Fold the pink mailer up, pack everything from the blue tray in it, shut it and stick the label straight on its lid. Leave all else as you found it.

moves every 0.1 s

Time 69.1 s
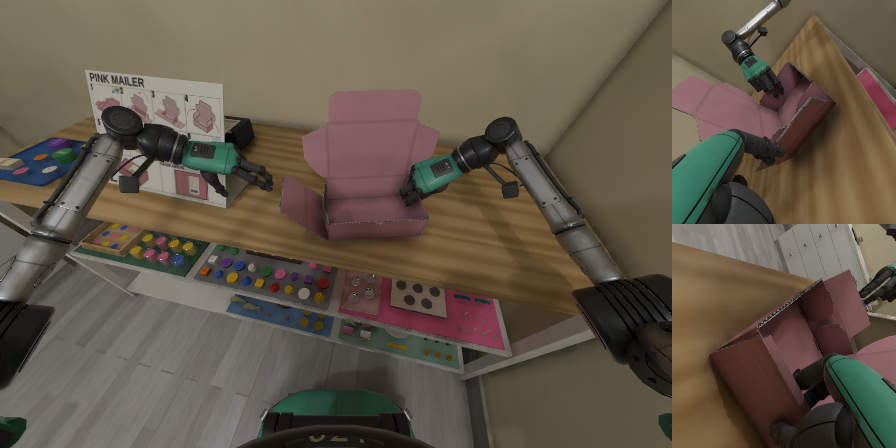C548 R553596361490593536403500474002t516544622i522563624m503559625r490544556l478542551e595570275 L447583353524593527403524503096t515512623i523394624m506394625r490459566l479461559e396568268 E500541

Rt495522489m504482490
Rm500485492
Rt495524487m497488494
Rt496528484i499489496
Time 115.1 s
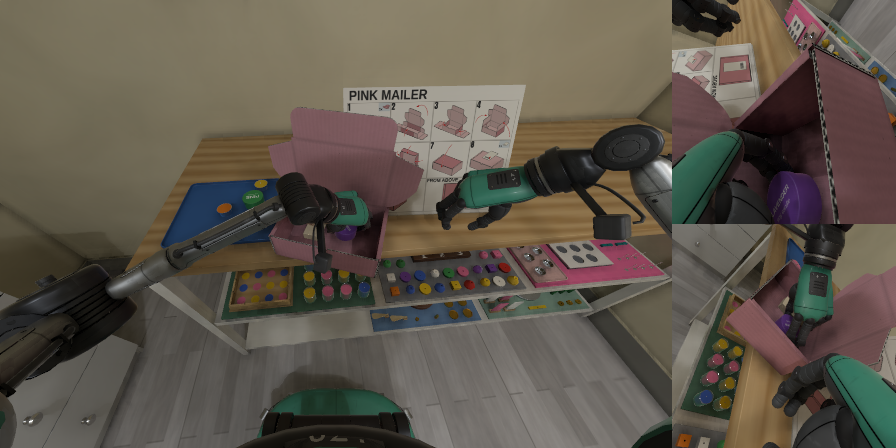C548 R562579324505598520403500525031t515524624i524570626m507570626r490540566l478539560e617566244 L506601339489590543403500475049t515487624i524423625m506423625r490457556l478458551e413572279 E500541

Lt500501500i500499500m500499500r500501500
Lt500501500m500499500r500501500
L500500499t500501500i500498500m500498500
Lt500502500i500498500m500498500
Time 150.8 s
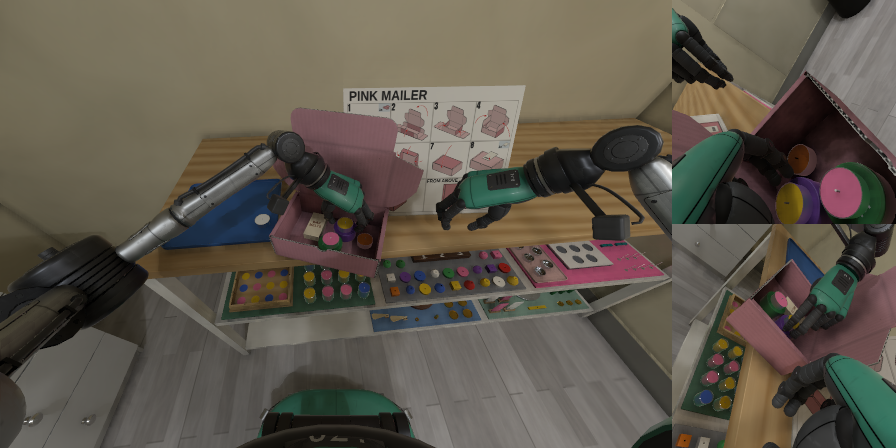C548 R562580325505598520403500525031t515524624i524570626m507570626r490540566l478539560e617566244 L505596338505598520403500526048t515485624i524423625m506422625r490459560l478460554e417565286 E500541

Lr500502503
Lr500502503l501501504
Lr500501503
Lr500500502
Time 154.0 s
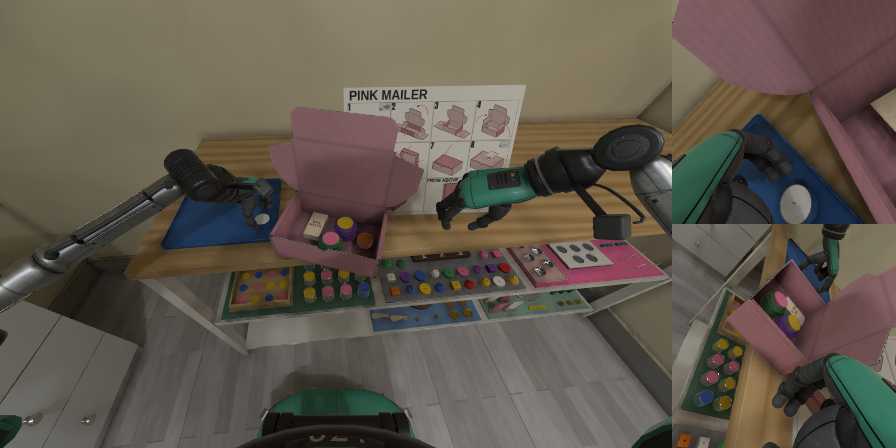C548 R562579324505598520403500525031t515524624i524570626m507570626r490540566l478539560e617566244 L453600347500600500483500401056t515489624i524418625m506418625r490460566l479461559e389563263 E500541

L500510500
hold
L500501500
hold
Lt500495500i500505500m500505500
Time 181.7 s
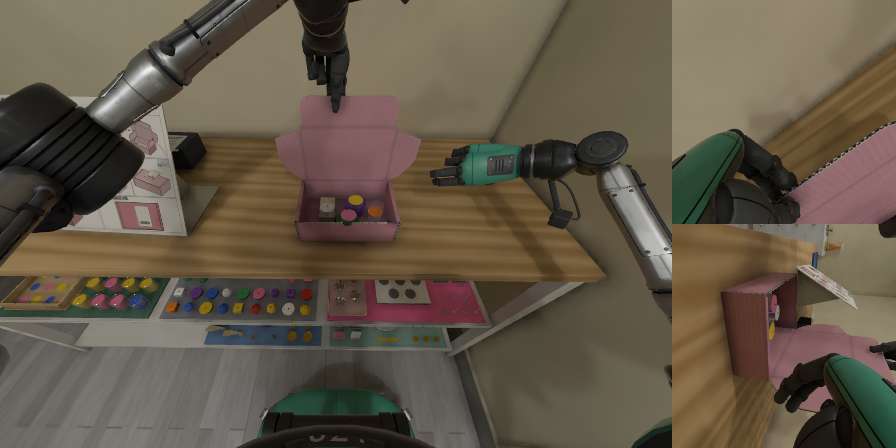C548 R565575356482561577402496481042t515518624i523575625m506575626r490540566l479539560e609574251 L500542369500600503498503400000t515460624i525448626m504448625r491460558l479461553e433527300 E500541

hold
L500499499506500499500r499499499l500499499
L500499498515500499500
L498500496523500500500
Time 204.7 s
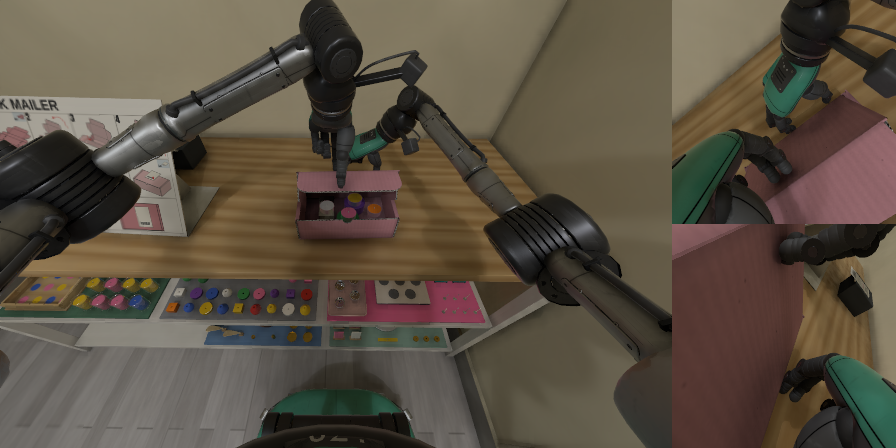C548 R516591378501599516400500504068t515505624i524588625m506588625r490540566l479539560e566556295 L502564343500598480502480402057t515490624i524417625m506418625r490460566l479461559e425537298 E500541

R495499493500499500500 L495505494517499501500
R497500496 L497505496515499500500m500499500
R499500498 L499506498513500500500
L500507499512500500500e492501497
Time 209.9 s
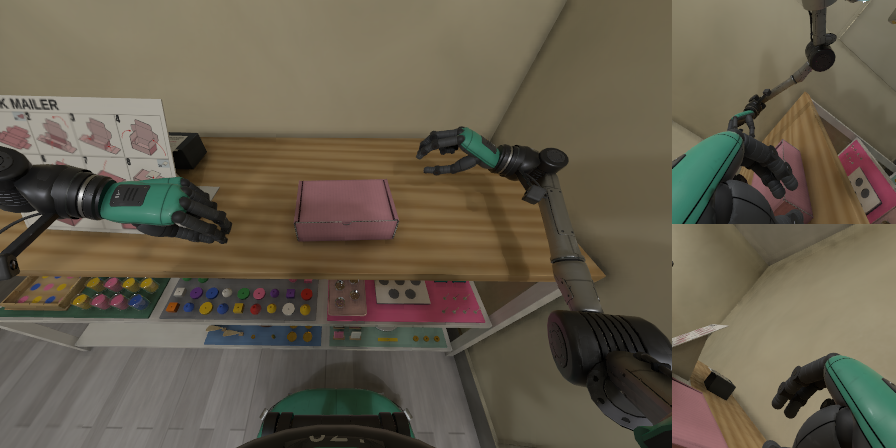C548 R553569363422556529447417519029t515525624i524569625m506568625r490540567l479538560e589581269 L448572309542588521409542506016t515468624i523438625m506437625r490460566l478461560e371527229 E500541

Lt500498500i500501500m500501500r500500499l501500500
Lt501491497i500503499m500504498r500500498l501500498
Lt499505501i501498501m500499501r500500501l500500501
hold
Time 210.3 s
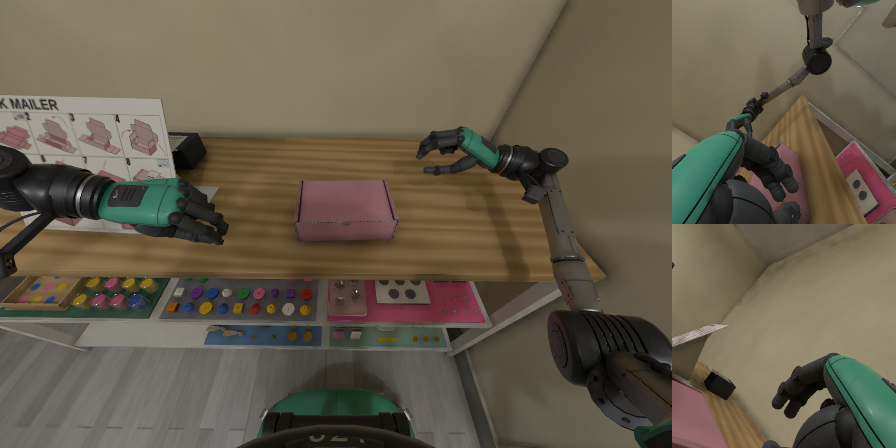C548 R553569363422556529447417519029t515525624i524569625m506568625r490540567l478539560e589581269 L448572309542589520409541506009t515463623i524440625m506439624r490460565l479461559e371527229 E500541

Ll500500501
L500500499t500503501
hold
L500499499
hold
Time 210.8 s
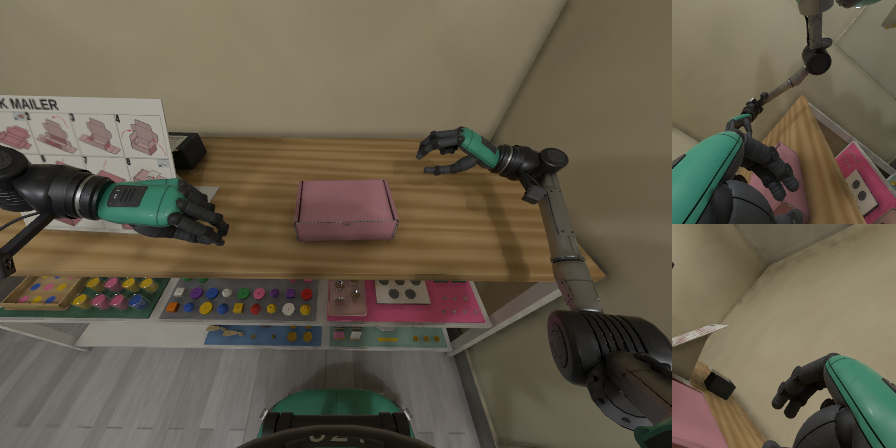C548 R553569363422556529447417519029t515525624i524569625m506568625r490540567l478539560e589581269 L448572308542589520409541506015t515468624i524439625m506438625r490460566l479461560e371527229 E500541

hold
Re504497499
Re514493496
Re522488495
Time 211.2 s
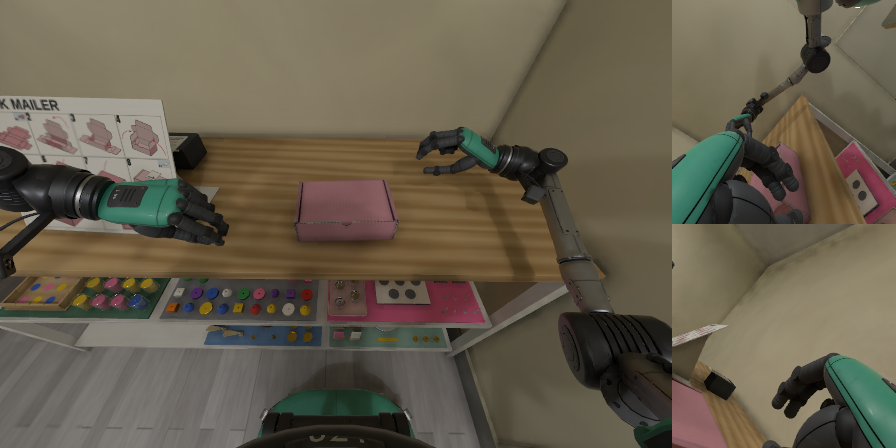C548 R553569363422556529447417519029t515525624i524569625m506568625r490540567l478539560e591579268 L448572309542589520409541506015t515468624i524439625m506438625r490460566l479461560e371527229 E500541

Re525485494
Re524482495
Re522481496
Re520480497
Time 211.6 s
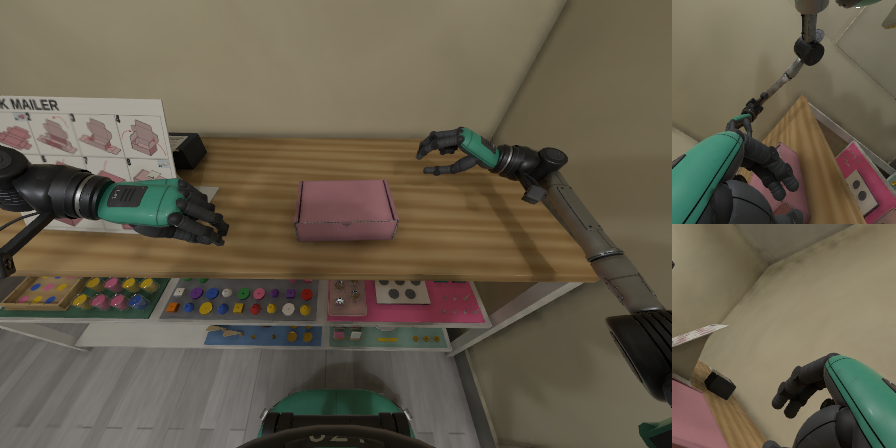C548 R552569363422556529447417519029t515525624i524569625m506568625r490540567l478539560e602572266 L448572309542589520409541506015t515468624i524439625m506438625r490460566l479461560e371527229 E500541

Re518480498
R501500499e515480499
Re514479500
Re512479502
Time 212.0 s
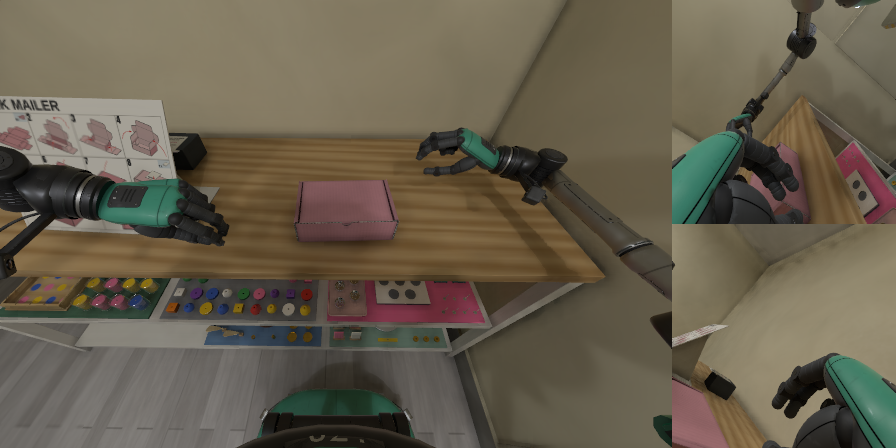C548 R553569363422556529447417519029t515525624i524569625m506568625r490540567l478539560e609563265 L448572309542589520409541506015t515468624i524439625m506438625r490460566l479461560e371527229 E500541

Re510480502
L500500500
hold
R500500500
hold
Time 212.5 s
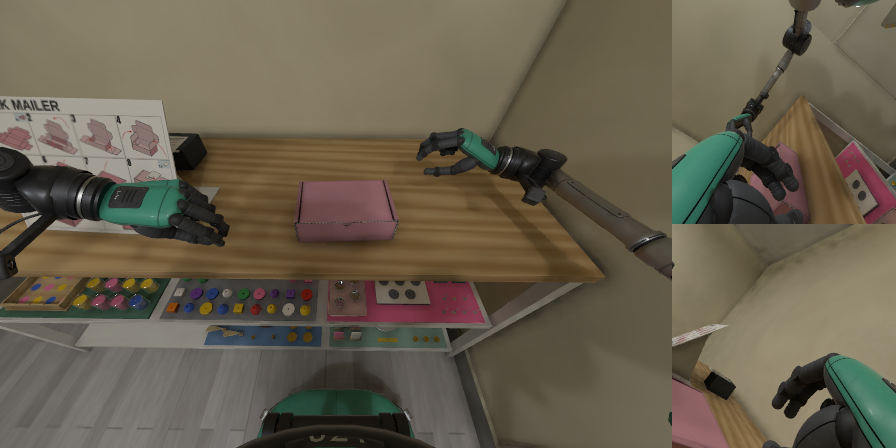C548 R553569363422556529448417519029t515525624i524569625m506568625r490540567l478539560e611558266 L448572309542589520409541506015t515468624i524439625m506438625r490460566l479461560e371527229 E500541

hold
hold
B502504503
B506512507
B511522511
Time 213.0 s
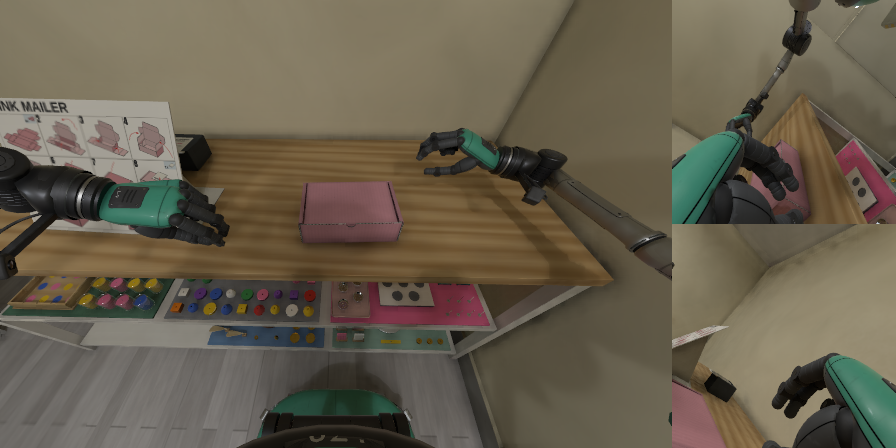C548 R552569363422555529448417519029t515525624i524569625m506568625r490540567l478539560e611558265 L447572309541589520409541506015t515468624i524439625m506438625r490460566l479461560e371527230 E500541

B515530516
B518538520
B521544524
B523550527
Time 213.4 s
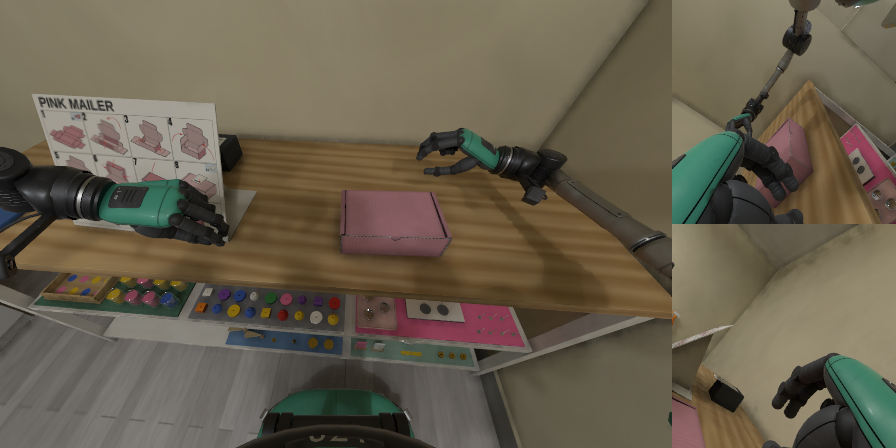C548 R553569363422556529448417519029t515525624i524569625m506568625r490540567l478539560e614558263 L447572309542589520409541506015t515468624i524439625m506438625r490460566l479461560e374527229 E500541

B525555530
B527559531
B529561532
B529562533
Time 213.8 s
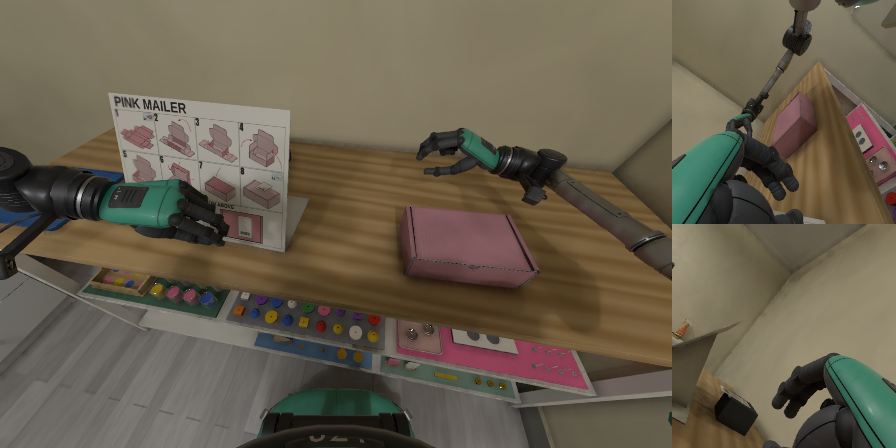C548 R553569363422556529448417519029t515525624i524569625m506568625r490540567l478539560e615558262 L448572309542589520409541506015t515468624i524439625m506438625r490460566l479461560e375527229 E500541

B528561533
B527559532
B526556530
B524552528
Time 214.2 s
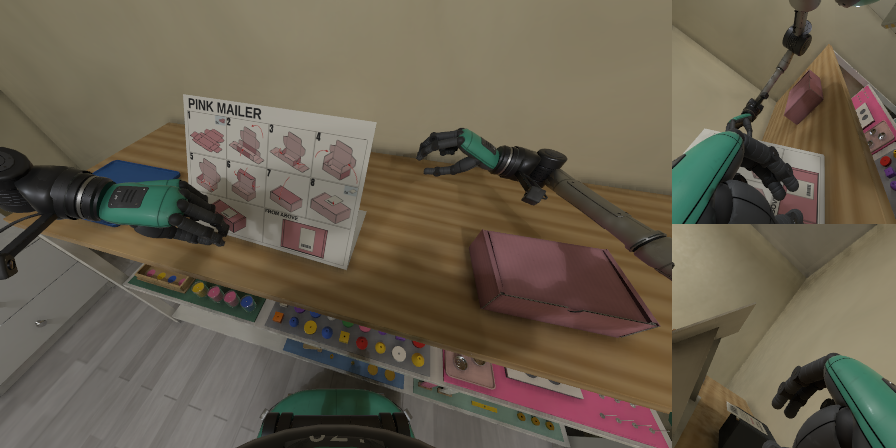C548 R553569363422556529447417519029t515525624i524569625m506568625r490540567l478539560e615558263 L448572309542589520409542506015t515468624i524439625m506438625r490460566l479461560e375527229 E500541

B522546525
B519538521
B515531516
B511523512
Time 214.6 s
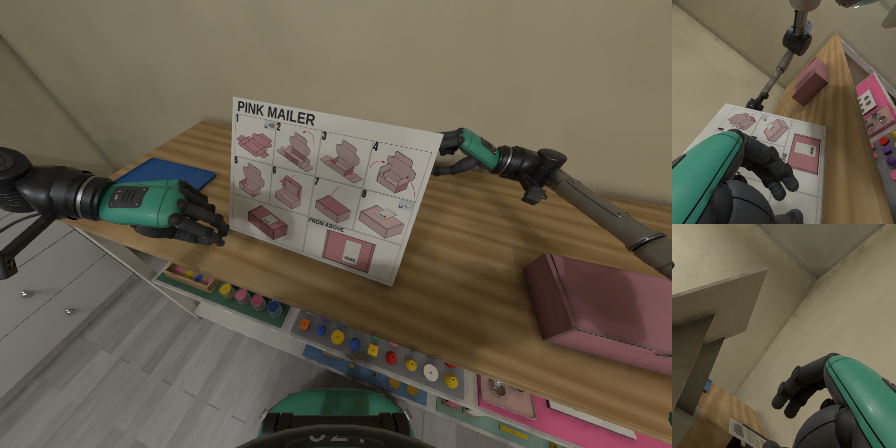C548 R553569363422556529447417520029t515525624i524569625m506568625r490540567l478539560e613558264 L448572309542589520409542506015t515468624i524439625m506438625r490460566l479461560e373527229 E500541

B506514508
hold
hold
hold
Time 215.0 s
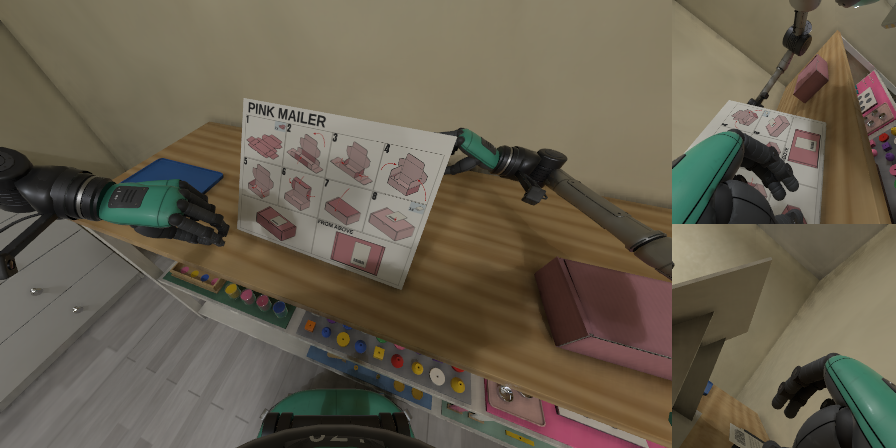C548 R553569363422556529448417519029t515525624i524569625m506568625r490540567l478539560e611558266 L447572309542589520409541506015t515468624i524439625m506438625r490460566l479461560e371527230 E500541

hold
hold
hold
hold
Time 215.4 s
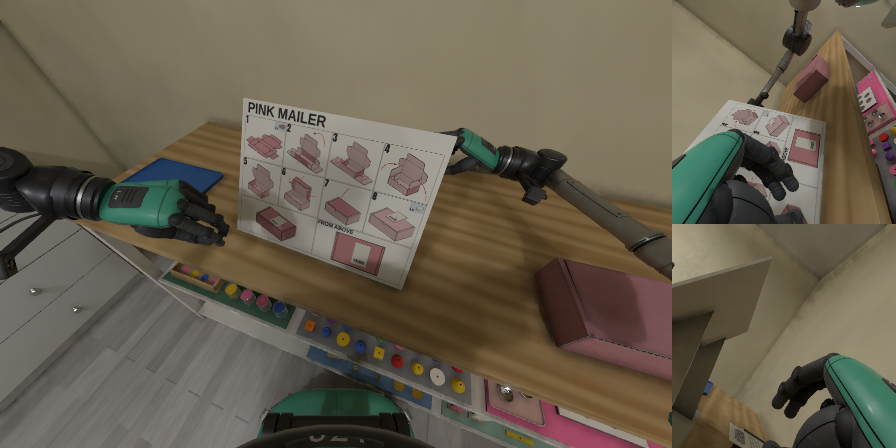C548 R553569363422556529447417519029t515525624i524569625m506568625r490540567l478539560e612558266 L448572309542589520409541506015t515468624i524439625m506438625r490460566l479461560e372527229 E500541

hold
hold
hold
R490511505501500503500e489514504
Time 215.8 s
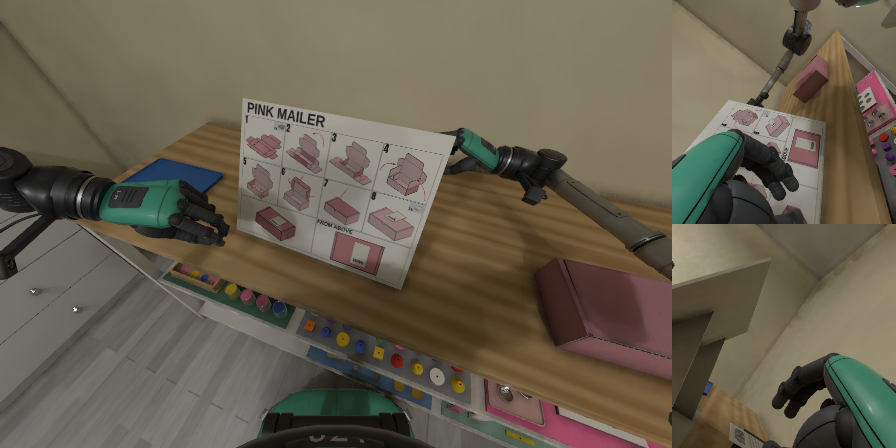C548 R552569363422555529448417519029t515525624i524569625m506568625r490540567l478539560e611558266 L448572309542589520409541506015t515468624i524439625m506438625r490460566l479461560e371527229 E500541

R481522509502501505500e478527508
R477528511502501506500e472532509
R478527511503501507500e469530509
R477527510503501508500e465528510
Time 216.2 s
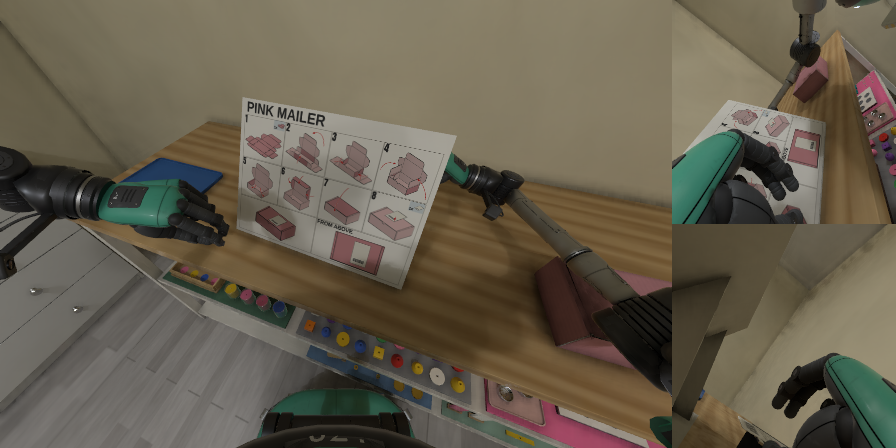C548 R543581368417546532457411517029t515525624i524569625m506568625r490540567l478539560e600570270 L448572309542589520409541506015t515468624i524439625m506438625r490460566l479461560e371527229 E500541

R478524509503501507500e464523509
R486516505502501504500
R495505501
R500500499500500500500
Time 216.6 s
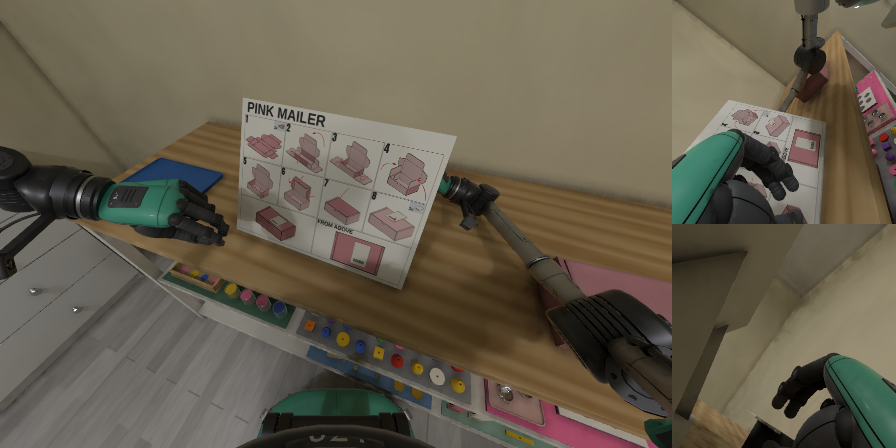C548 R538586370415541534462409515029t515525624i524569625m506568625r490540567l478539560e590577272 L448572309542589520409541506015t515468624i524439625m506438625r490460566l479461560e371527229 E500541

hold
R498500501t500501500i500499500
R486500507500501500500t500504500i500498500m500499500r500500499e488504504
R474501512500502500500t500501500i500499500e477507508
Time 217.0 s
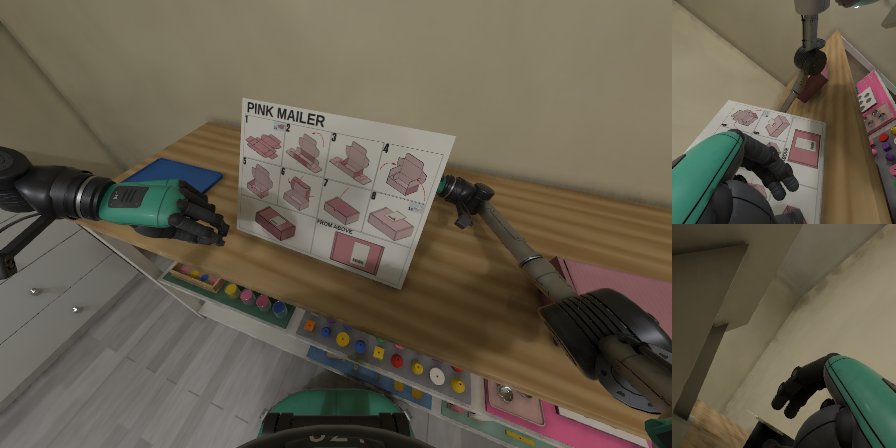C548 R534587372415541534462409515026t515527624i524568625m506568625r490540566l478539560e588577273 L447572309542589520409541506015t515468624i524439625m506438625r490460566l479461560e371527229 E500541

R472501513500502500500t500502500i500499500
R477500510t501509498i500495499m500495499r500500498l501500498
R483499507t500502500i500497500m500497500r500500501l501500500
R487499505t500506499i500497500r500500499l500500499
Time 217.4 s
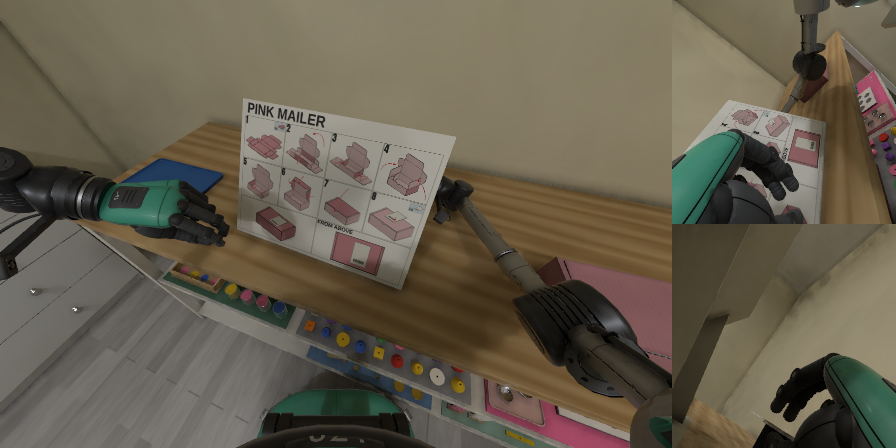C548 R524587376416541535463409516018t516532623i524564625m506564624r490540566l479539559e580578277 L448572309542589520409541506015t515468624i524439625m506438625r490460566l479461560e371527229 E500541

R493500503t499497501i500500501m500500501r500500501l500500501
Rt500504500i500498500m500498500
Rt501512497i499493498m500493498r500501498l500500498
Rt500501500i500498500m500499500r500500501l500500501
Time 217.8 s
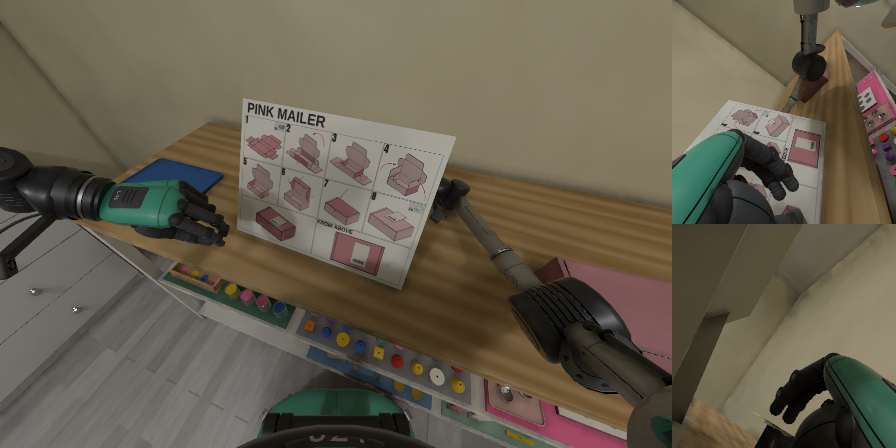C548 R523587377416541535463409516007t516538622i523560624m506560624r490541565l479539558e579578278 L448572309542589520409541506015t515468624i524439625m506438625r490460566l479461560e371527229 E500541

Rt500505498i500496499m500497499r500500499l500500499
Rt499497502i501499501m500499501r500500502l500500502
Rt499498502i500497501m500497501
Rt499498502i500498501r500500501
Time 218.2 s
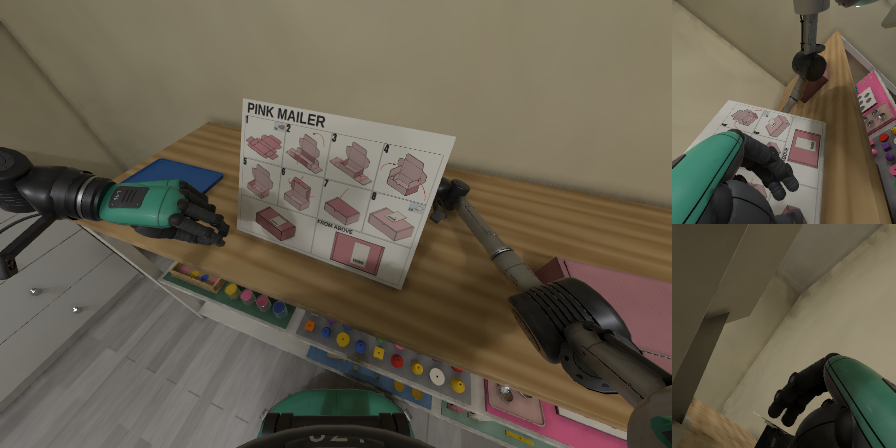C548 R523587377416541535463409516008t515536624i524558626m506559625r490540566l478539560e579578278 L448572309542589520409541506015t515468624i524439625m506438625r490460566l479461560e371527229 E500541

Rt500502501i500495500m500496501
Rt500504500i500494500m500495500
Rt500505500i500494500m500495500
Rt500505500m500495500
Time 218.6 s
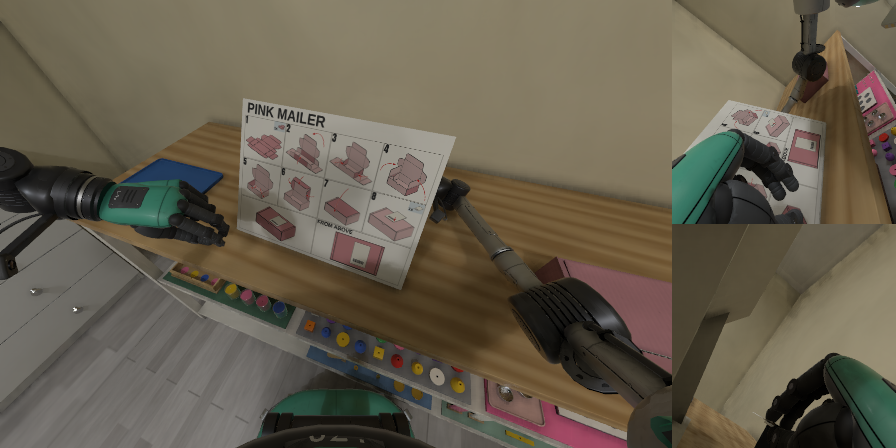C548 R523587377416541535463409516000t515539625i524553626m506554626r490540566l478539560e579578278 L448572309542589520409541506015t515468624i524439625m506438625r490460566l479461560e371527229 E500541

Rt500503500i500499499m500496500
Rt501509496i498494497m500496497r500500499l501500499
Rt502518492i497489495m499492494r500500497l501500497
Rt503524488i496486494m499488492
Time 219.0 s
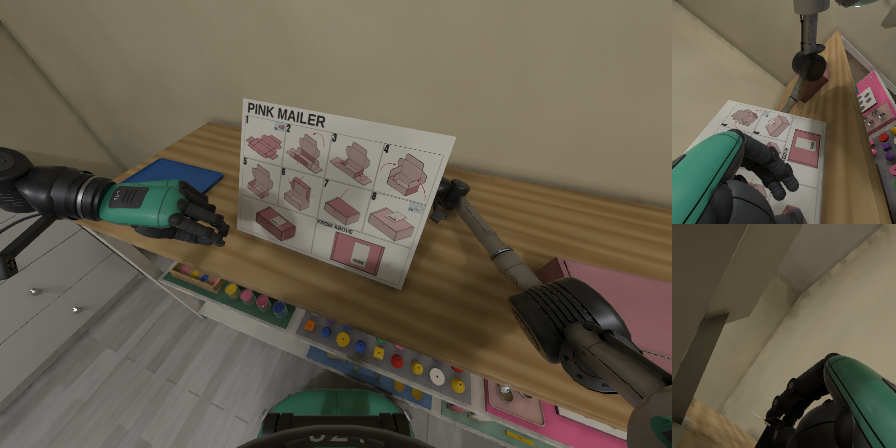C548 R523587377416541535463409516000t515542623i524552625m506553625r490540564l479539558e579578278 L448572309542589520409541506015t515468624i524439625m506438625r490460566l479461560e371527229 E500541

R500499500t503522490r500500497l501500497
R501496501497500501500r500500497l501500498
R502492502494500502500r500500497l500500498
R503486504492500503500m498489494r500500497l500500498
